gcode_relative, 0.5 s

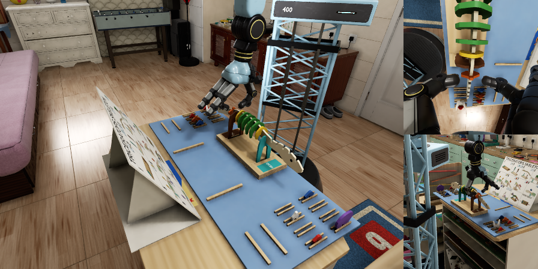R 497 -135 926, 11 -7 -99, 82 -56 13, 43, tips 0 -34 158, 30 123 158, 0 32 160, -30 121 160. Base. Camera 1263 129 1348, -74 -38 -56, -46 89 -1

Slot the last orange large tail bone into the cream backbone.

G91 G1 X-15.1 Y-69.5 Z-5.0 A1.3 B2.5 C0.3 S43.4
M100 (index) 0.0 1.4 -0.6
M100 (ring) 0.0 3.2 -2.3
